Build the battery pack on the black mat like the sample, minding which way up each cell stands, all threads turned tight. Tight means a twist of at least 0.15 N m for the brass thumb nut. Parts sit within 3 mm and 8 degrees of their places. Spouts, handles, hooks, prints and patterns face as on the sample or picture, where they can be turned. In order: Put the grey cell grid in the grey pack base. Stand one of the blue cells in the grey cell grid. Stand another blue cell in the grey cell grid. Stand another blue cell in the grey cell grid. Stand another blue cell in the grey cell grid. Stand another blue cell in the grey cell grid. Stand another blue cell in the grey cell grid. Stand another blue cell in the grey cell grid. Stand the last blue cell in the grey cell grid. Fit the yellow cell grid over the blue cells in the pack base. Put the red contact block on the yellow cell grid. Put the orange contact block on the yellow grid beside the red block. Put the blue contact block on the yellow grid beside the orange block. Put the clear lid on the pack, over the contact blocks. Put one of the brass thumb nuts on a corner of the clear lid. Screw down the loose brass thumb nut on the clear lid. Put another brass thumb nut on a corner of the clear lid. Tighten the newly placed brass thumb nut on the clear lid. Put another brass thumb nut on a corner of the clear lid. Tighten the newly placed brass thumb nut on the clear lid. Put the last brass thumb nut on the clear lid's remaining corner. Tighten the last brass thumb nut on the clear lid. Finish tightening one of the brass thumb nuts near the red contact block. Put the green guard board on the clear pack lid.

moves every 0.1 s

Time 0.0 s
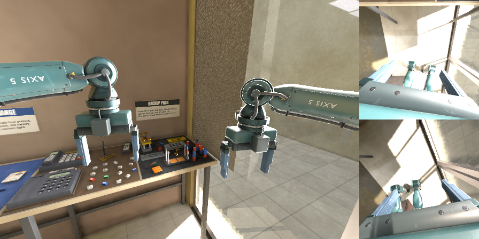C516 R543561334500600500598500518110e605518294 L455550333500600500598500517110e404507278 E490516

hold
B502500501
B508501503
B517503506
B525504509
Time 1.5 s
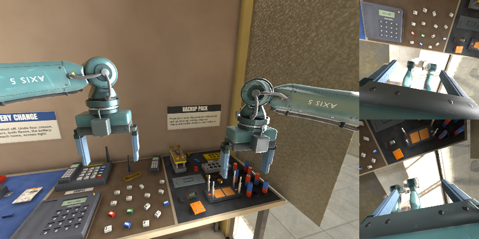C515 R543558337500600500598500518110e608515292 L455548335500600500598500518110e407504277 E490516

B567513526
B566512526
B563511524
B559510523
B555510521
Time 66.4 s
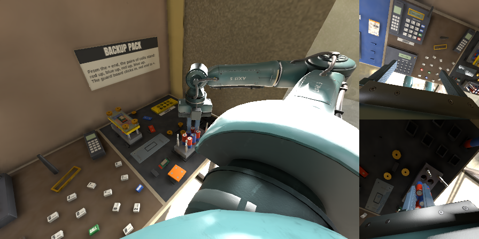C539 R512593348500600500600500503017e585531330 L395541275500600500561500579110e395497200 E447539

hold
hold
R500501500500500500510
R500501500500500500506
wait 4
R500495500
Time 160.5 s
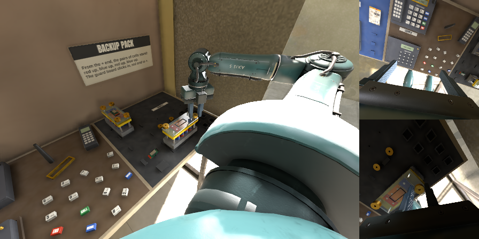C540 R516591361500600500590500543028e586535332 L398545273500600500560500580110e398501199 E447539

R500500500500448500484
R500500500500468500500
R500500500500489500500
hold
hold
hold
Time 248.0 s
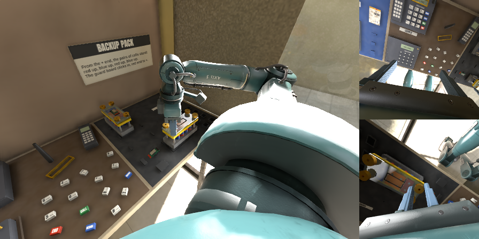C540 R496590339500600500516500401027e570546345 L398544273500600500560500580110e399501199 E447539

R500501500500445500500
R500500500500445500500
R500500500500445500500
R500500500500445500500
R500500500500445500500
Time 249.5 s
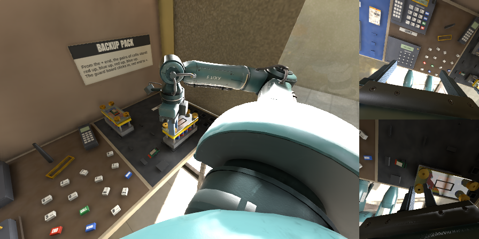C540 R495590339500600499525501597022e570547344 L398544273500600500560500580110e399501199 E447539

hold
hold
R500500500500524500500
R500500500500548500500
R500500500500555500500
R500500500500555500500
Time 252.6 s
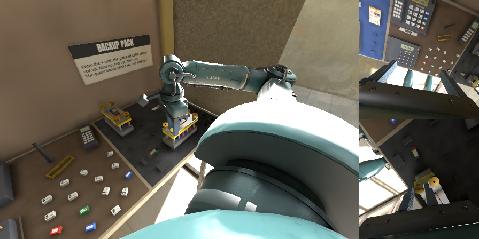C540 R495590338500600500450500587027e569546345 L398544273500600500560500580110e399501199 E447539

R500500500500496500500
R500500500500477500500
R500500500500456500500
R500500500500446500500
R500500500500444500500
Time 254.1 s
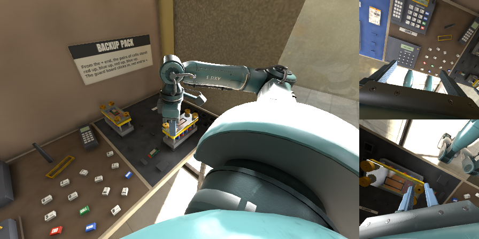C540 R496590339500600500495500400027e570547344 L398544273500600500560500580110e399501199 E447539

R500500500500445500500
R500500500500445500500e501496501
R500500500500445500500
R500500500500445500500
R500500500500445500500
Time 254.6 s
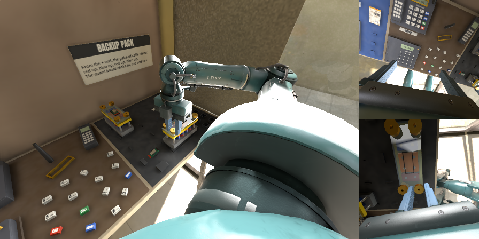C540 R496590339500600500590500456027e570546344 L398544273500600500560500580110e399501199 E447539

R500500500500445500500
R500500500500444500500
R500500500500444500500
R500500500500445500500
R500500500500445500500
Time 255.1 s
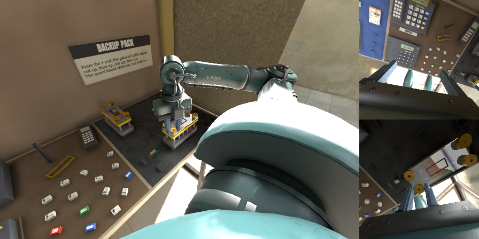C540 R495590338500600499588501548027e570546344 L398544273500600500560500580110e399501199 E447539

R500500500500445500500
R500500500501449500485
R500500500501468500500
R500500500500489499500
hold
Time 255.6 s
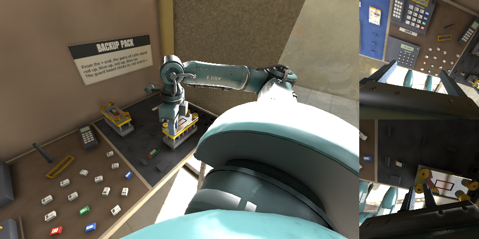C540 R495590339500600500526500597021e570547344 L398544273500600500560500580110e399501199 E447539

hold
hold
R500500500500524500500
R500500500500547500500
R500500500500554500500
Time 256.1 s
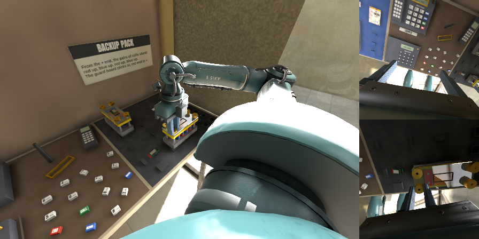C540 R495590339500600500558500582021e569547345 L398544273500600500560500580110e399501199 E447539

R500500500500555500500
R500500500500556500500
R500500500500553500500
R500500500500540500500
R500500500500527500500
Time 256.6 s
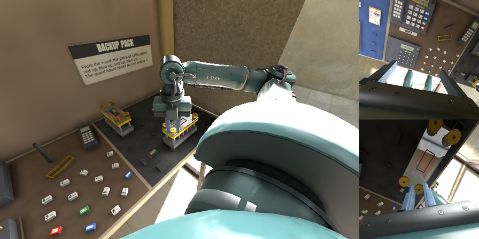C540 R495590339500600499600500501021e569547344 L398544273500600500560500580110e399501199 E447539

R500500500500521500500
R500500500500519500500
R500500500500519500500
R500500500500499500500
hold
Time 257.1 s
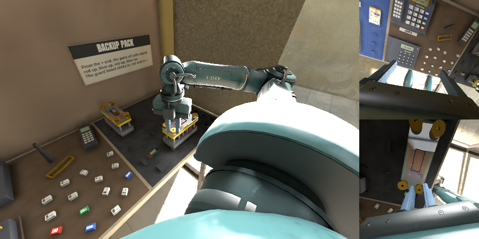C540 R495590339500600499598500479021e570547344 L398544273500600500560500580110e399501199 E447539

hold
hold
hold
R500500500500507500500
R500500500500514500500
R500500500500511500500
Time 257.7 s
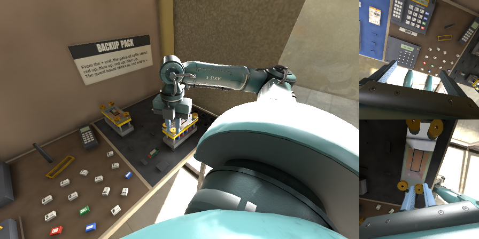C540 R495590339500600499595500470021e570547344 L398544273500600500560500580110e399501199 E447539

R500500500500505500500
hold
hold
R500500500500525500500
R500500500500545500500
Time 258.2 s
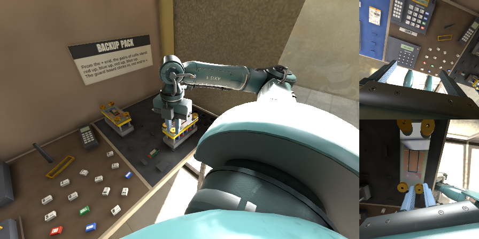C540 R495590339500600499588500453021e570547344 L398544273500600500560500580110e399501199 E447539

R500500500500533500500
hold
R500500500500503500500
hold
R500500500500505500500
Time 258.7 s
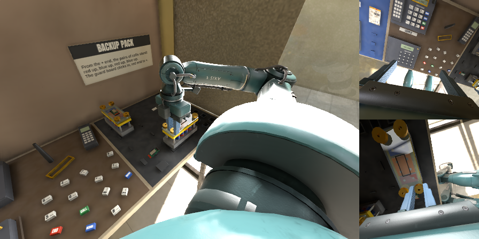C540 R495590338500600499571500430021e570547344 L398544273500600500560500580110e399501199 E447539

R500500500500525500500
R500500500500543500500
R500500500500532500500
R500500500500512500500
hold
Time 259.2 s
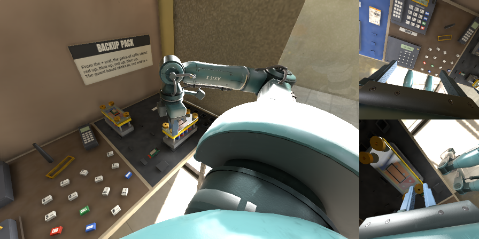C539 R494587338500600499536500407021e568544343 L396542273500600500561500579110e396498199 E447539

R500500500500502500500
hold
R500500500500501500510
R500500500500501500506
hold
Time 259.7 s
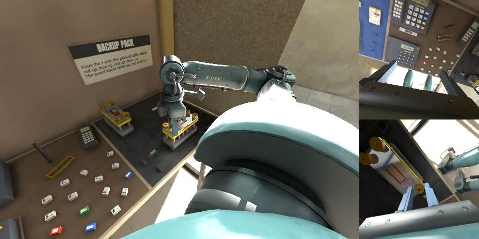C540 R495590338500600499535500406027e569547344 L398544273500600500560500580110e399501199 E447539

hold
R500498500
R500492500
R500485500500498500500
R500485501500490500500
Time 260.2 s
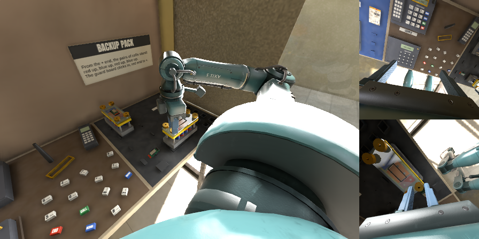C540 R495586338500600499536500407027e569547345 L398544273500600500560500580110e399501199 E447539

R498489502500479500500
R496494503500468500500
R496498504500459500500
R495500505501456500500
R495501505501455500500
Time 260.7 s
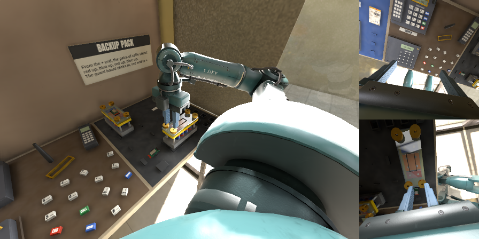C540 R493583340500600500584500446027e566549346 L398544273500600500560500580110e399501199 E447539

R495500504500455499500
R496500504500455499500
R495500505500455500500
R495500505500455500500e496500502
R495500504500455500500
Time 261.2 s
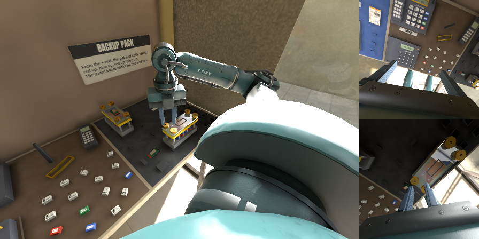C540 R491583343500600500596500529027e562551348 L398544273500600500560500580110e399501199 E447539

R495500504500455500500
R496500504500455500500
R496501505500458500500
R496504504500468500500
R498507502500479500500
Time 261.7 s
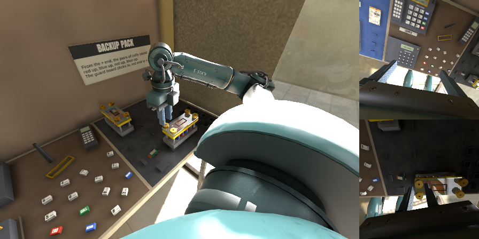C540 R488584345500600500548500588027e559553349 L398544273500600500560500580110e399501199 E447539

R499505501500489500500
R500502500
hold
hold
hold
R500504500
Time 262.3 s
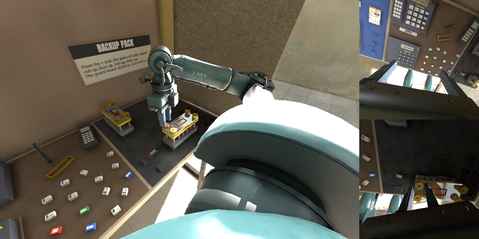C540 R488586345500600500539500592027e560553348 L398544273500600500560500580110e399501199 E447539

R500509500
R500511500
R500510500
hold
R500502500
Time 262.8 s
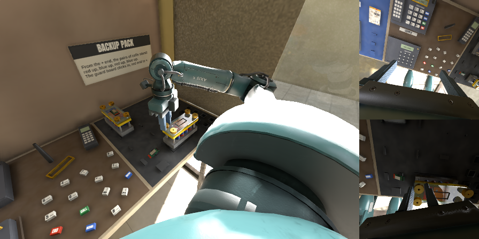C540 R488590345500600499539500592027e561554348 L398544273500600500560500580110e399501199 E447539

hold
R500500500500500501485
hold
hold
hold
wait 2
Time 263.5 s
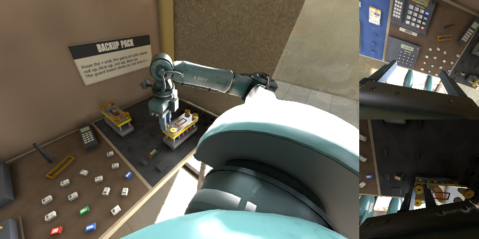C539 R487588345499600500540501592022e560551346 L396542273500600500561500579110e396498199 E447539

R500500500500524500500
R500500500500547500500
R500500500500554500500
R500500500500554500500
R500500500500554500500
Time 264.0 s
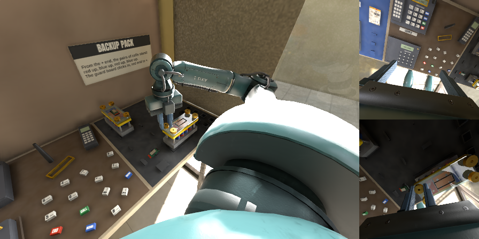C540 R488590345499600500592501539022e561554348 L398544273500600500560500580110e399501199 E447539

R500500500499554500500
R500500500499555500500
R500500500500553500500
R500500500500488500500
hold
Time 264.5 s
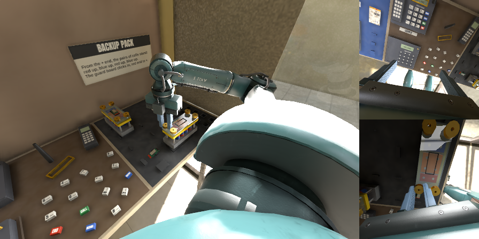C539 R487588345500600500597500475021e560551346 L396542273500600500561500579110e396498199 E447539

hold
hold
hold
R500500500500507500500
R500500500500514500500
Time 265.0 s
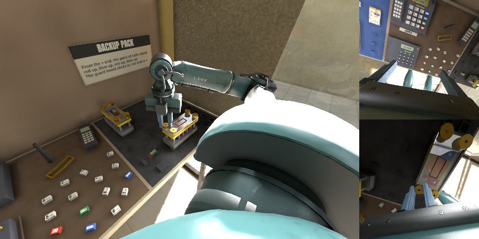C540 R488590345500600500599500488021e561554348 L398544273500600500560500580110e399501199 E447539

R500500500500512500500
hold
hold
R500500500500501500510
R500500500500500500506
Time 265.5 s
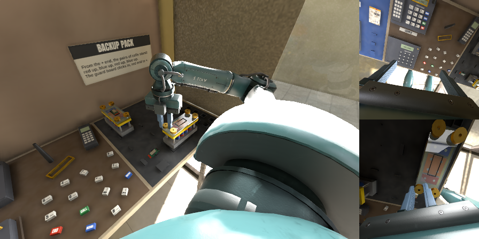C540 R488590345500600500597500476026e561554348 L398544273500600500560500580110e399501199 E447539

hold
hold
R500499500
R500492500
R499486499500499500500
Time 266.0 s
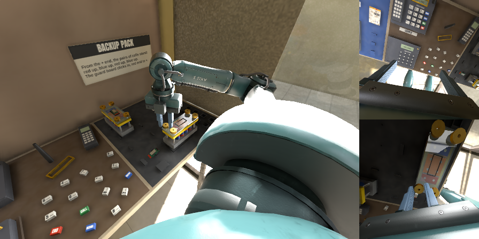C540 R488590345500600500597500476027e561554348 L398544273500600500560500580110e399501199 E447539

R497487494499492497500
R494491489499482494500e478501508
R489496484500471491500e469496510
R485499479501462488509e460490511
R483506477503458487500e459485510
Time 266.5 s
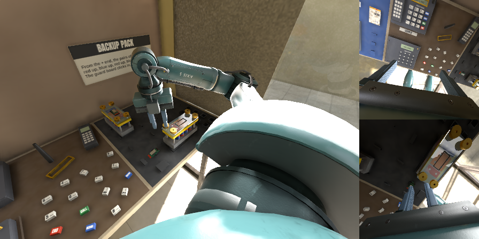C540 R483585338513599503598487518030e546553352 L398544273500600500560500580110e399501199 E447539

R483514479505459488500e461486507
R485528483505465491500e467490503
R489539488504474493500e476494501
R494534494503486496500e488497501
R498522498501495499500e495496500
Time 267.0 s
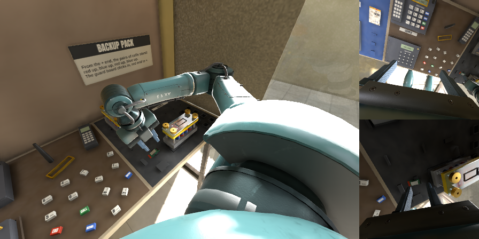C539 R475596329522595520571470564036e529545353 L396542273500600500561500579110e396498199 E447539

R500510499
hold
hold
hold
hold
R500509499
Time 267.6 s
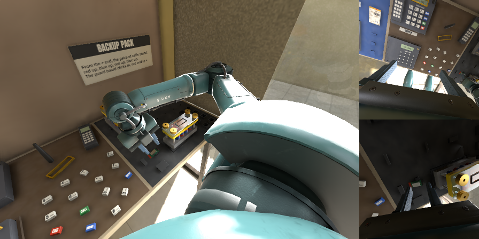C540 R476602330522595521569470566036e531547354 L398545273500600500560500580110e399501199 E447539

R500518498499501500500
R500518499
R501513501
R501506501
R500502501500500500475
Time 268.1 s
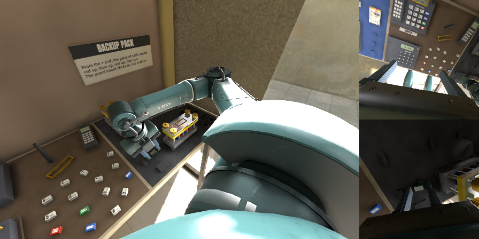C540 R477609330522595520569470565036e531550354 L398545273500600500560500580110e399501199 E447539

R500500500
hold
hold
hold
hold
R500499500
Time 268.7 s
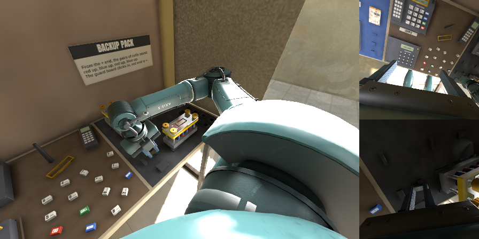C540 R477609330522595520569470565021e531550354 L398545273500600500560500580110e399501199 E447539

R500491500
R500480500
R503465502499500501500e506479501
R507453506498500502500e516466500 Le500500500
R519451516496499505500e539469496
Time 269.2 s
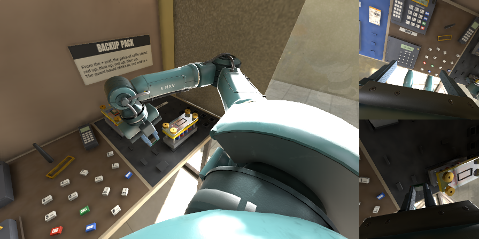C539 R477589331519596518570474566021e533538353 L396542273500600500561500579110e396498199 E447539

R531459526493497507500e563486491
R538476532491497508500
R538492534491497509500
R536501533491497508500
R532505528492497507500
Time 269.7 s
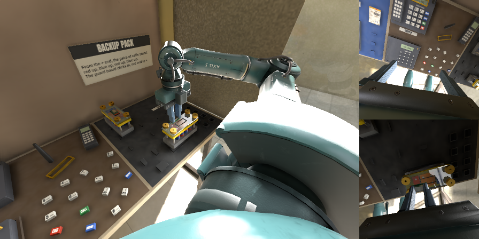C540 R497583348504600504569495572021e569541345 L398545273500600500560500580110e399501199 E447539

R520512518496498504500
R508516508499499501500
R502511502500500500500
hold
hold
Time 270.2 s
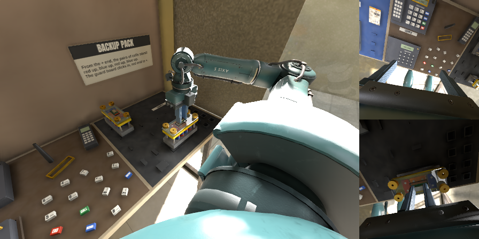C540 R503588353500600499568501573021e577543340 L398545273500600500560500580110e399501199 E447539

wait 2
R499503500
R499507501500499499500
R499508501
R499507500
R500507500
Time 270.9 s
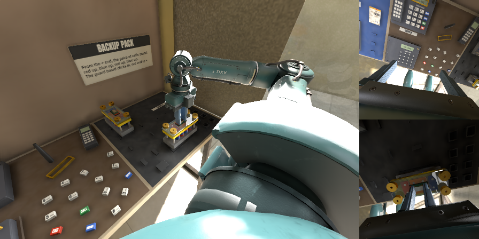C540 R502591353501600500567500574021e576543341 L398544273500600500560500580110e399501199 E447539

R500510500
R500510500
hold
hold
R500513500
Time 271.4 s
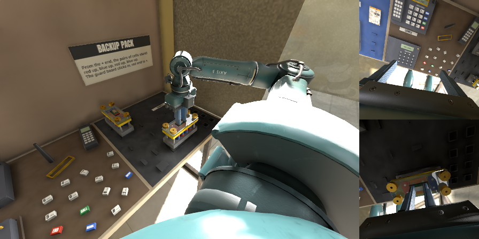C539 R500591352500600500567500574021e574543339 L397545271500600500560500580110e397502197 E447539

R500515500
R500515500
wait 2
R500511500
R500507500
R500503499
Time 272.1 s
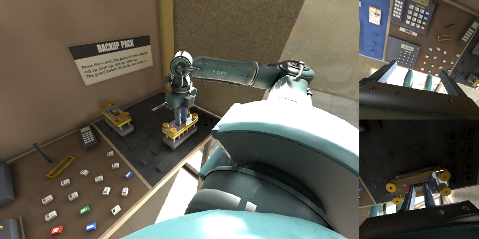C539 R500591352500600500567500574021e574543339 L397545271500600500560500580110e397502197 E447539

R500500499
R500499499
hold
hold
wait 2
R500499500500500500510
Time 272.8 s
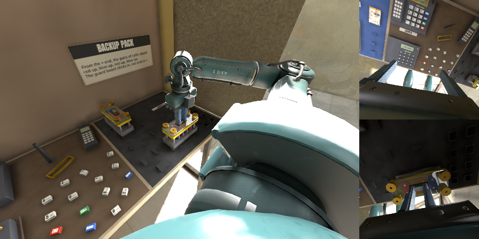C539 R501588352500600500568500573021e575540339 L396542273500600500561500579110e396498199 E447539

R500499500500500500506
hold
R500500500
R500497500
R500492500
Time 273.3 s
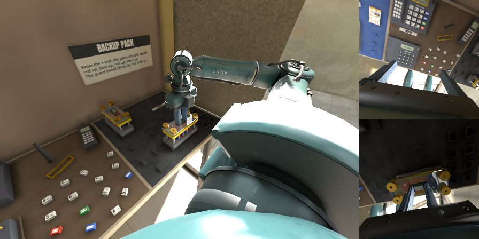C540 R502590353500600500567500574027e576543340 L398545273500600500560500580110e399501199 E447539

R500483500
R500471500
R500464500499500500540
R500464500499500500540
R500470500500500500540
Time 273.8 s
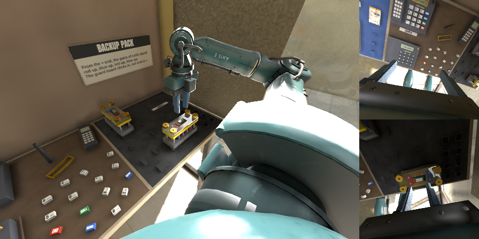C540 R502576353500600499567500574034e574541342 L398545273500600500560500580110e399501199 E447539

R500479500
R500488500
hold
hold
hold
